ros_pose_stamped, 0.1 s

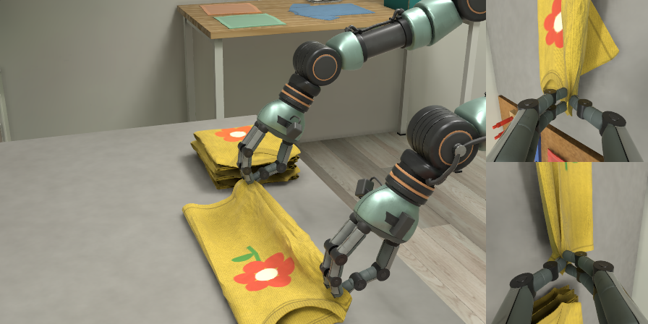R 661 -188 872, 54 3 -84, 84 -2 54, 0, tips 0 -10 145, 12 1 146, -12 3 146. L 645 193 872, 54 -3 -84, -84 -2 -54, 1, tips 0 12 145, 12 -7 148, -12 -6 147. Base. Camera 974 919 1379, -24 -89 -39, -96 26 -1
right_pose: {position: {x: 0.6612, y: -0.1884, z: 0.8723}, orientation: {x: 0.683, y: 0.675, z: 0.212, w: 0.184}}
right_gripper: {position: 0.0000}
right_thumb: {thumb_x: 0.0000, thumb_y: -0.0096, thumb_z: 0.1447}
right_index: {index_x: 0.0115, index_y: 0.0014, index_z: 0.1460}
right_middle: {middle_x: -0.0115, middle_y: 0.0034, middle_z: 0.1462}
left_pose: {position: {x: 0.6452, y: 0.1932, z: 0.8719}, orientation: {x: -0.683, y: 0.674, z: -0.211, w: 0.187}}
left_gripper: {position: 0.0007}
left_thumb: {thumb_x: 0.0000, thumb_y: 0.0117, thumb_z: 0.1449}
left_index: {index_x: 0.0115, index_y: -0.0065, index_z: 0.1480}
left_middle: {middle_x: -0.0115, middle_y: -0.0056, middle_z: 0.1470}
base: {forward: 0.0000, left: 0.0000, turn_left: 0.000}

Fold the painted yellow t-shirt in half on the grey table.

right_pose: {position: {x: 0.6529, y: -0.1888, z: 0.8634}, orientation: {x: 0.683, y: 0.679, z: 0.204, w: 0.178}}
right_thumb: {thumb_x: 0.0000, thumb_y: 0.0169, thumb_z: 0.1286}
right_index: {index_x: 0.0115, index_y: -0.0193, index_z: 0.1336}
right_middle: {middle_x: -0.0115, middle_y: -0.0173, middle_z: 0.1346}
left_pose: {position: {x: 0.6353, y: 0.1930, z: 0.8631}, orientation: {x: -0.685, y: 0.676, z: -0.203, w: 0.182}}
left_gripper: {position: 0.0000}
left_thumb: {thumb_x: 0.0000, thumb_y: -0.0159, thumb_z: 0.1288}
left_index: {index_x: 0.0115, index_y: 0.0189, index_z: 0.1341}
left_middle: {middle_x: -0.0115, middle_y: 0.0173, middle_z: 0.1340}
base: {forward: 0.0001, left: 0.0000, turn_left: 0.000}
